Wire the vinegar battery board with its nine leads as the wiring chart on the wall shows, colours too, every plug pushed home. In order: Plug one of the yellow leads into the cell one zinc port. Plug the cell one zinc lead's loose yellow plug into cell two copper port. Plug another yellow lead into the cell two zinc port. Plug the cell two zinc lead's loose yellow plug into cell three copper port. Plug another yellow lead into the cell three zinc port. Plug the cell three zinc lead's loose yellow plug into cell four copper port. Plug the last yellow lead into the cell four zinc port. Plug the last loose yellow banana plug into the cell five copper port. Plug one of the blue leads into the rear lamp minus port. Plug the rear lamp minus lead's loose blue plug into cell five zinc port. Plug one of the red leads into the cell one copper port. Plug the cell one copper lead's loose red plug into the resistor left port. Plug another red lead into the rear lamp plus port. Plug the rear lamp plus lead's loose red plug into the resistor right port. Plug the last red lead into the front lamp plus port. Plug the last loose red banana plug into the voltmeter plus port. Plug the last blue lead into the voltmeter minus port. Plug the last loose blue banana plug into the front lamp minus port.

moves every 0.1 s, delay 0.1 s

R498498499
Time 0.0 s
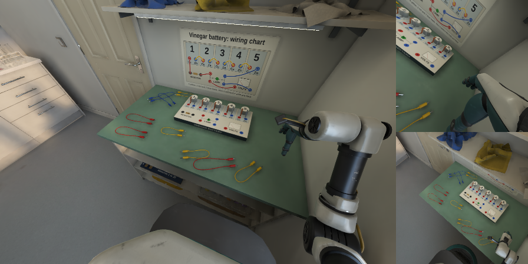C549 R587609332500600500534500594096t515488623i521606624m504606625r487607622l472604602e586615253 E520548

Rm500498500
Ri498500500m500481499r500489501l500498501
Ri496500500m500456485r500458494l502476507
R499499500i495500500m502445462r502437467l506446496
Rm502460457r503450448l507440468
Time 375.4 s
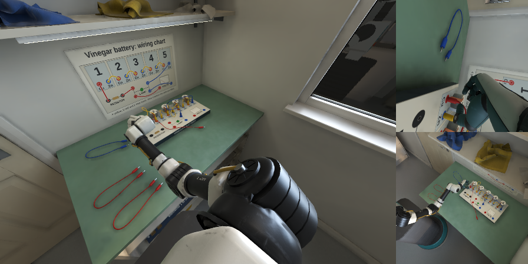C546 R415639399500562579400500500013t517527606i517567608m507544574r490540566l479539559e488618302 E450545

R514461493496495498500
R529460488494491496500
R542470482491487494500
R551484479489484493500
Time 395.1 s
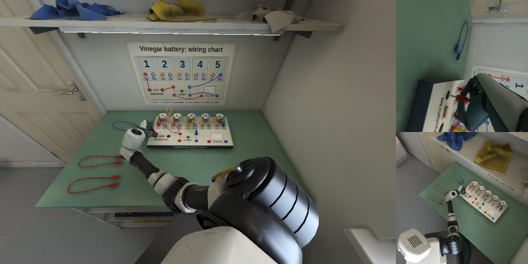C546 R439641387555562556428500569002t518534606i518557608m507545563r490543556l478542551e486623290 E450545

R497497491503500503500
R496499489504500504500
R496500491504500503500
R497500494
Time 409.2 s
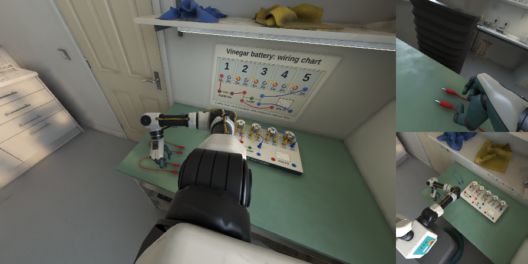C545 R466648340533594494482500402012t517528607i517566608m506543574r490541566l479539559e525587347 E425545

R507501501499498496500
R512504502498497492500
R516508503498496488500
R516513502499497490500
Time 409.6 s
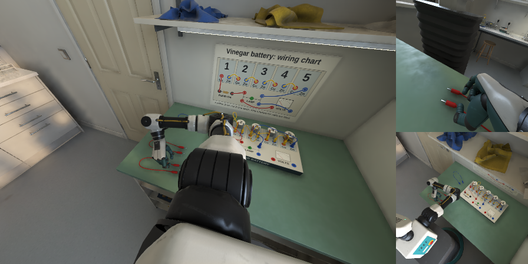C545 R470650341541591493485500401012t517528607i517566608m506543574r490541566l479539559e524590346 E425545

R514516501500498494500
R509515501
R503513500
R500508503
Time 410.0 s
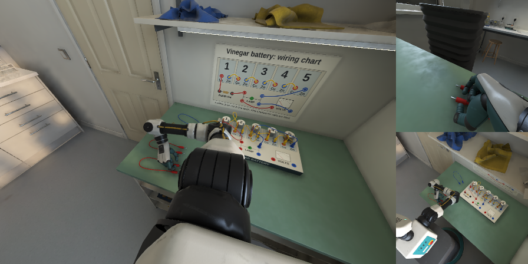C545 R475656342548587494487500401012t517528607i517566608m506543574r490541566l479539559e523599341 E425545

R500505506
R501503507
R501503506
R501503503
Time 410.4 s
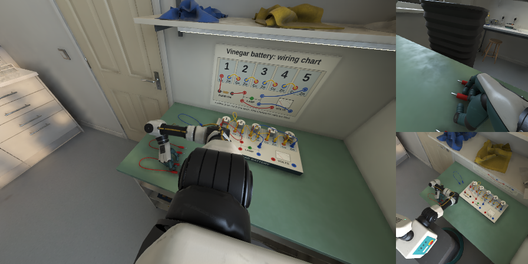C545 R475659345548587494487500401012t517528607i517566608m506543574r490541566l479539559e522601339 E425545

R500503501
hold
R500501499
hold
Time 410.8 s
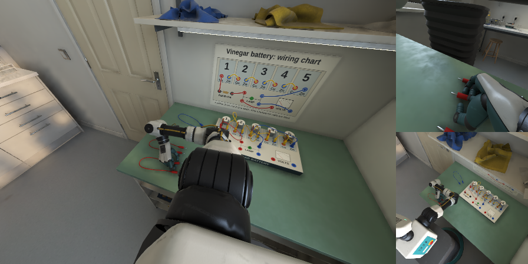C545 R475660346548587494488500401011t518529606i517566607m506543574r490541566l479539559e521603339 E425545

hold
Rt499499500
Rt499504500i500495500
hold
Ri500501500
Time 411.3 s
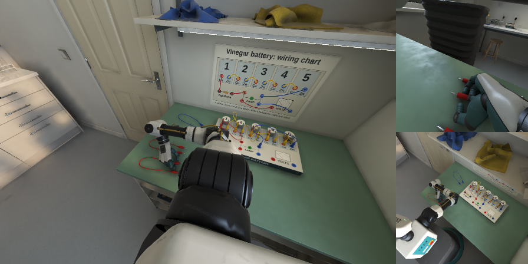C545 R475660346548587494488500401011t518529606i518565607m506543574r490541566l479539559e521603339 E425545

Rt500502500
Rt500502500
Rt500499501i500500501
Rt499501499i500496499m500500499r500500499l500500499
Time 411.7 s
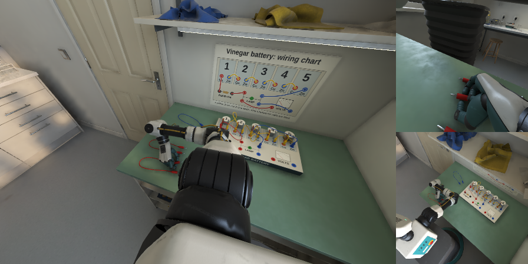C545 R475660346548587494488500401006t518533606i518565607m506543574r490541566l479539559e521603339 E425545

Rt500505498i501492498m500500497r500500497l501500497
Rt500508496i501490496
Rt500507497m500500497r500500497l501501497
Rt500507497i501494498m500500497r500500497l501500497
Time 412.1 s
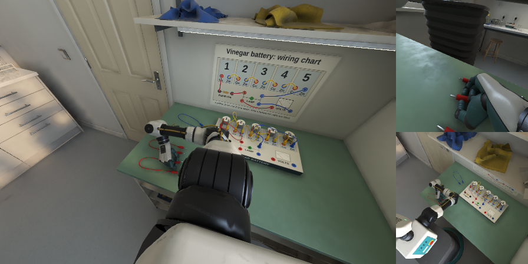C545 R475660346548587494488500401001t518535604i518560606m507543571r490540563l479539557e521603339 E425545

Ri501494498m500500497l500500498
Ri501493498m500500497r500500497l500500498
Rt500507497m500500497l500500498
Rt500508497i501492498m500500497r500501497l500501498
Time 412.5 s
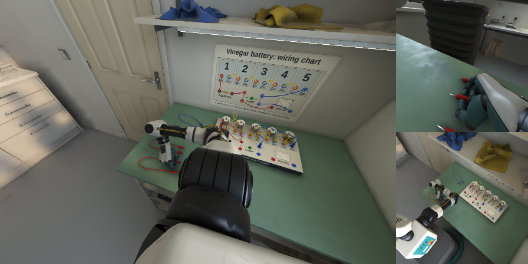C545 R475660346548587494487500401000t518536605i518559606m507543568r491540560l479539554e521603339 E425545

R500498498t501512494i502489495m500500497
R499496498t501513493i502488494m500501498r499501498l500501499
R499493498t501513494i502489495m500501498l500501499
R499489499t500508496i501493497r499501499
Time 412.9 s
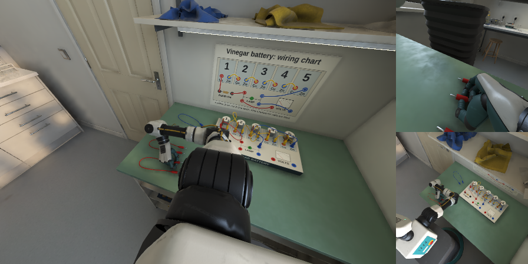C545 R475660345548587494487500401000t518536605i518558606m507544564r490541557l479540552e521603339 E425545

R492481501501500502500t500506498i501495498m500501499l500501499
R479471501501500507500r500501499
R465465502501499513500r500501499
R456466502502497518500t501507496i501493497
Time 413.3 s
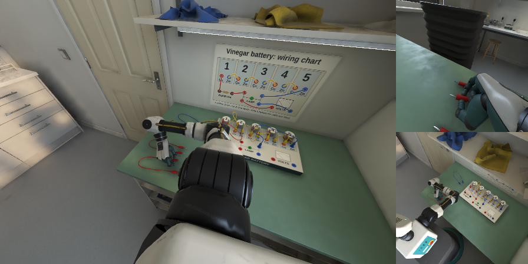C545 R471653346544589495488501401001t518536606i518559607m507545563r490542556l478542551e521598342 E425545

R451468503503494522500t501509495i501492496
R450469502503493524500t501507496i501493497
R451468502503493524500i501494497
R452467501504492524500t501508496i502493496
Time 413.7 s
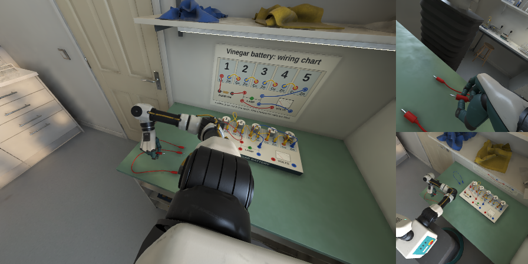C545 R450640347516599500495501400001t518536606i518559607m507545563r490543556l478542551e514595345 E425545

R452467501505492524500t500507497i501494497
R452467501505492524500t500506497
R454468501505493523500
R458471500504495521500t501507496
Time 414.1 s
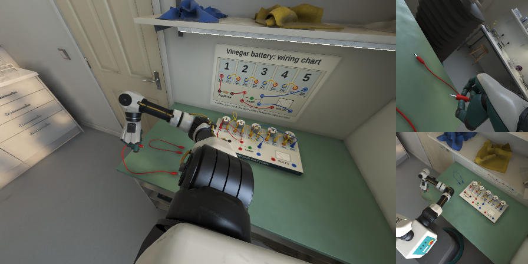C545 R429626348481598506505507400001t518536606i518559607m507545563r490543556l478542551e505595345 E425545

R466476500503497516500t501506497
R477484500502499510500
R488491500501500505500
R496496499
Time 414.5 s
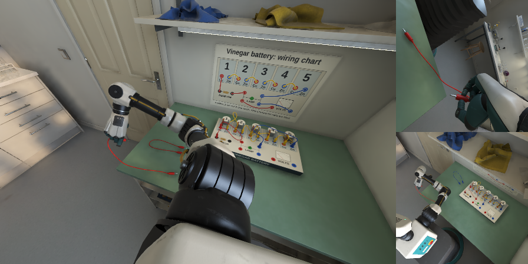C545 R413617349459591509508513401001t518536606i518559607m507545563r490543556l478542551e497597343 E425545

hold
hold
hold
hold
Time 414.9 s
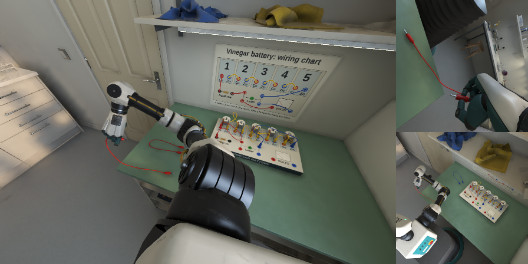C545 R412616349457590509507513401001t518536606i518559607m507545563r490543556l478542551e496597343 E425545

R501498498
hold
hold
R501498499
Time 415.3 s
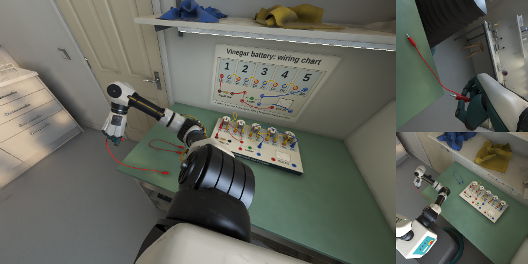C545 R412616349457590509507513401001t518536606i518559607m507545563r490543556l478542551e496597343 E425545

hold
hold
hold
B498500496
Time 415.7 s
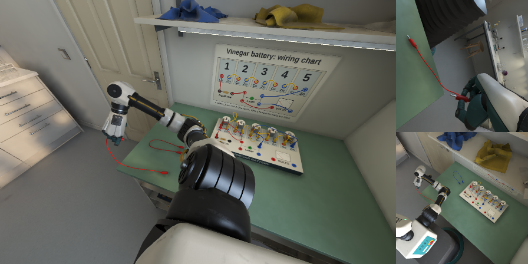C545 R412616349457590509507513401001t518536606i518559607m507545563r490543556l478542551e496597343 E425545

B493500484
B487499468
B480499452
R505497499500500501500 B475499441
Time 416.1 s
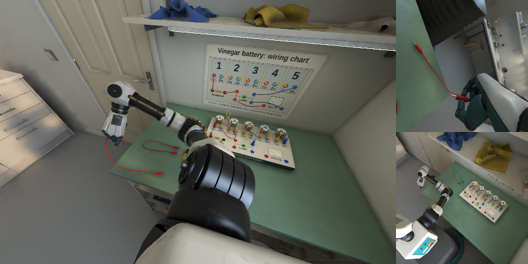C545 R413616349458590509507513401001t518536606i518559607m507545563r490543556l478542551e495596343 E425545

B472499433
B472499432
B472499433
B475499440
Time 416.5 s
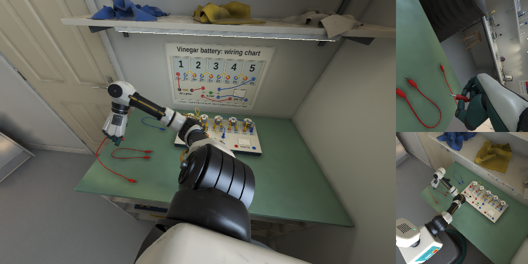C546 R412616349457590509507513401001t518536606i518559607m507545563r490543556l478542551e492596343 E425545

B480499451
B486500466
B493500483
B497499491
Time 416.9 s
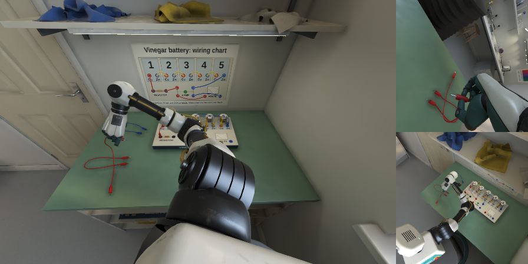C545 R412616349457590509507513401001t518536606i518559607m507545563r490543556l478542551e494597343 E425545

R496500499 B494496482
B488494466
B482491451
B477489440
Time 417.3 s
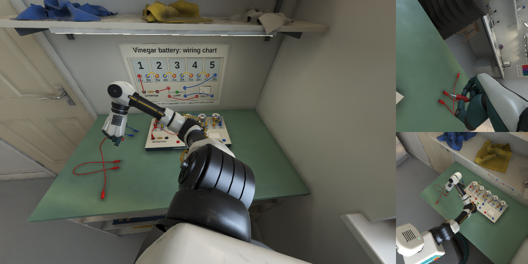C545 R413616349458590509507513401001t518536606i518559607m507545563r490543556l478542551e496597343 E425545

B474488433
B473488430
B475489433
B478490441
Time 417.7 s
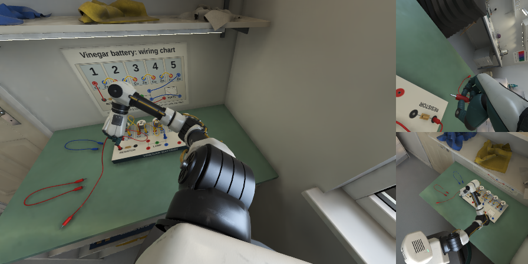C546 R412616349457590509507513401001t518536606i518559607m507545563r490543556l478542551e492596342 E425545

B483492453
B488494466
B494497483
hold
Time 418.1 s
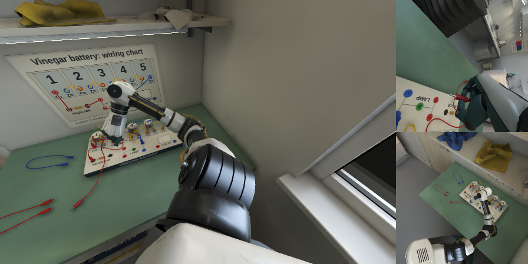C546 R412616349457590509507513401001t518536606i518559607m507545563r490543556l478542551e494597343 E425545

hold
hold
hold
hold
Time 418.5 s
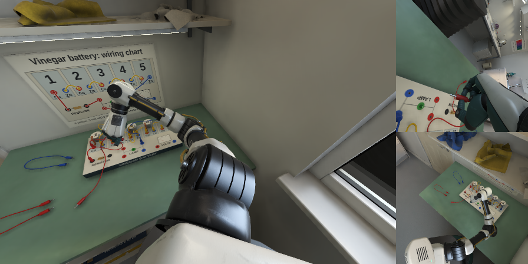C545 R412616349457590509507513401001t518536606i518559607m507545563r490543556l478542551e497597343 E425545

hold
hold
hold
hold
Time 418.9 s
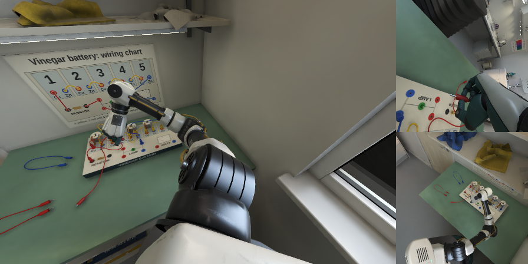C545 R412616349457590509507513401001t518536606i518559607m507545563r490543556l478542551e496597343 E425545

E512500
E537500
E566500
E582500
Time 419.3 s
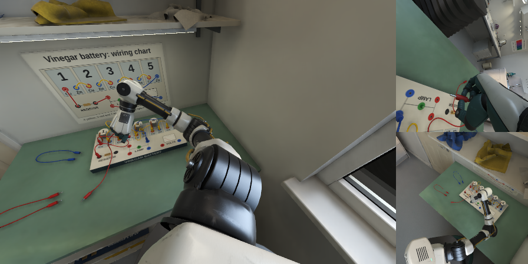C546 R422616356458590513499513401001t518536606i518559607m507545563r490543556l478542551e506597343 E430545

E578500
E552500
hold
hold
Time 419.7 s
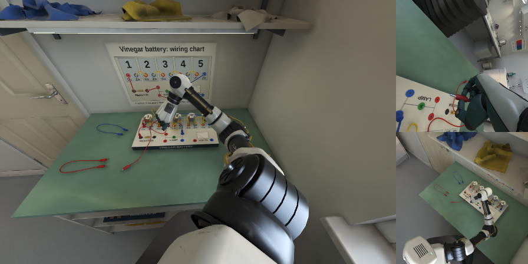C546 R463616373464590524470513406001t518536606i518559607m507545563r490543556l478542551e539596336 E447545

hold
hold
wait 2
R498493501500500501500
R495487504501500503500
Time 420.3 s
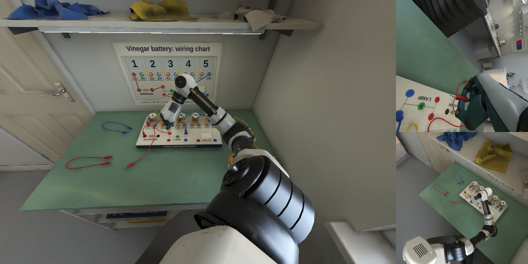C546 R466616374464590525468513406001t518536606i518559607m507545563r490543556l478542551e541596336 E448545

R490477508503500507500
R484468513504499510500
R479462518505500514500
R474463521506501516500
